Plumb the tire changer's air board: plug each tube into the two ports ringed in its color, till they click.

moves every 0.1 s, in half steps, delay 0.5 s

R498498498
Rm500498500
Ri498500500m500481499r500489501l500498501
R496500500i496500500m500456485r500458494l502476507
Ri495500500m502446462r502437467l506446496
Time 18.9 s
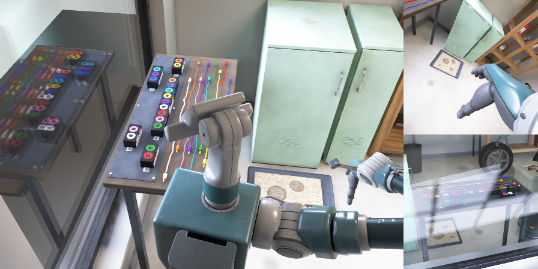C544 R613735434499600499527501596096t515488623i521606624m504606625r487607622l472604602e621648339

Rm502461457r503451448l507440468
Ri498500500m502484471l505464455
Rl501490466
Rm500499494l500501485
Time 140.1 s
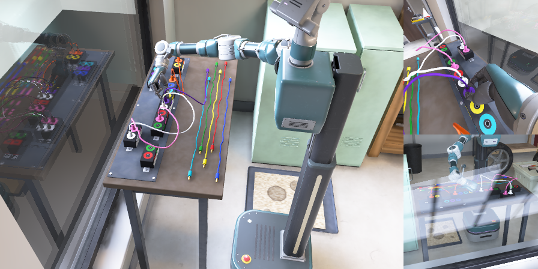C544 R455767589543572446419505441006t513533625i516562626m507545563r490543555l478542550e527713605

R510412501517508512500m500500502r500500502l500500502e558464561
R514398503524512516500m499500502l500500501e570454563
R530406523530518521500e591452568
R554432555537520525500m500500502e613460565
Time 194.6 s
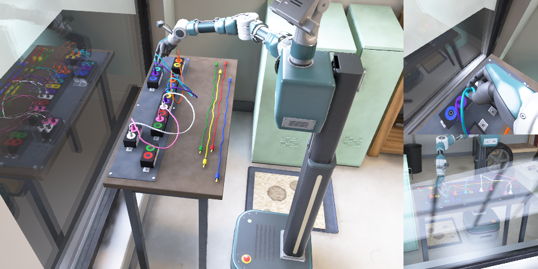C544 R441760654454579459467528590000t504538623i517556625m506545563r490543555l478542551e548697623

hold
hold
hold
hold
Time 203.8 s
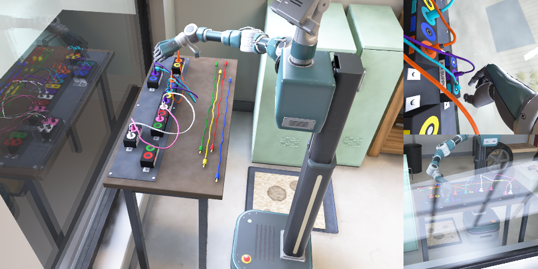C544 R443762654442578524434473430012t514528625i515565625m506544574r490540566l478540559e553713620

R504532480508498501500
R504538478
R502530484
R501516490
Rt501500500
hold
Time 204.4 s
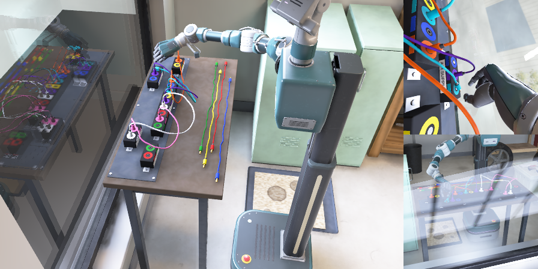C544 R443763654442578524434473430012t514528625i515565625m506544574r490540566l478540559e553714620

Rt504499500
Ri500501500
hold
Rt503502500i500498500
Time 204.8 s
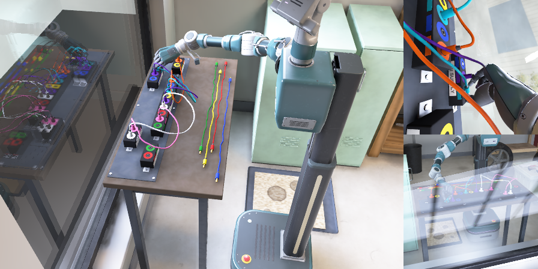C544 R443769651442577526435475429011t513528624i515565625m506544574r490540566l478540559e554717618

R503502494502498498500t503503500i500497500
R501504494506498495500t503511497i501489497m500500498r500500498l501500499
R502502496509496491500t504520494i503480493m500500497r500500497l501500497
R502502496513496489500t504524491i504478490m500500497r500500497
R502500498513496489500t504518494i503483493m500500497r500500497l501500498
R502502498513496491500t503514495i502486495m500500497r500500497l500500498
Rt504515495i503485495m500500497r500500497l500500498
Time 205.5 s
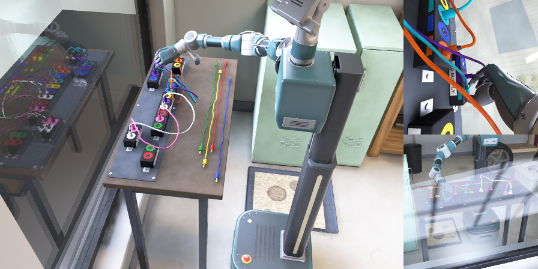C544 R443769651442577527435476428007t513531624i515562625m506544574r490540566l478540559e553717618

Rt503515495m500500497r500500497l500500498
Rt503512497i502488496m500500497r500501497l500501498
Rt502508498i500491497m500500497l500501498
Rt502505499i500494498m500500497r500501498l500501498
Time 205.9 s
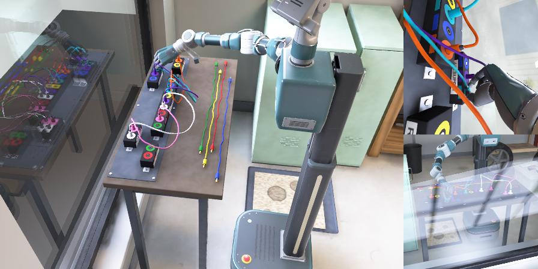C544 R443769651447579532436487425000t513536623i516558624m507544570r490540562l479540556e552715619

Rt502504499i500496499r500501499
Rt502503499i500497499m500501499
R502500498t502501500i500498500m500500502r500500501l500500501
R502500498502500500500t502498500i500502500m500497504r500499506l501499504
